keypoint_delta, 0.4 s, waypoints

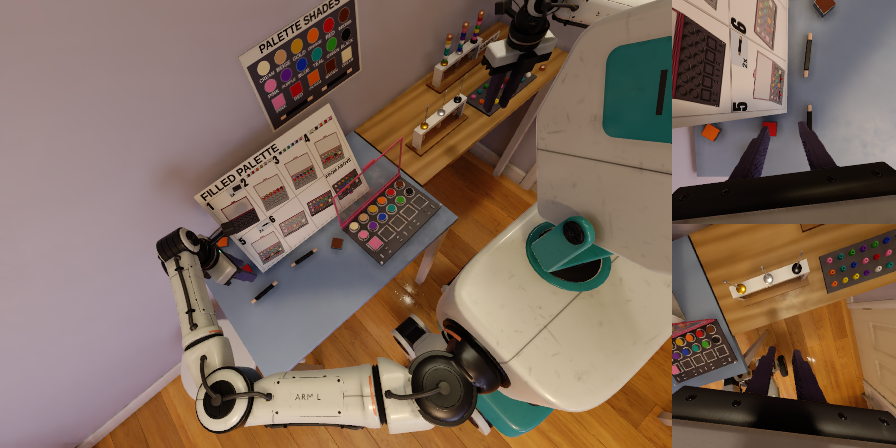R 325 625 609, 0 100 0, 97 0 23, 30. L -359 778 245, 10 99 10, 74 -1 -68, 50. Base. Camera 857, -12 90 43, 99 13 0

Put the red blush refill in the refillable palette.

R500500500 L465522519491500487513498506 B500500500
